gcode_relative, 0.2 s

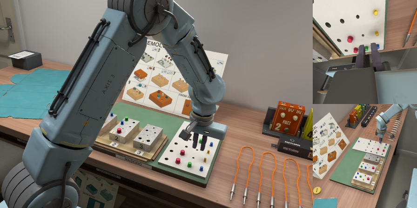R 474 -209 948, 0 0 -100, -1 -100 0, 13. Base. Camera -200 -325 1441, 82 32 -47, 39 -92 6

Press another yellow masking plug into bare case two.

G91 G1 X1.8 Y-19.6 Z-15.9
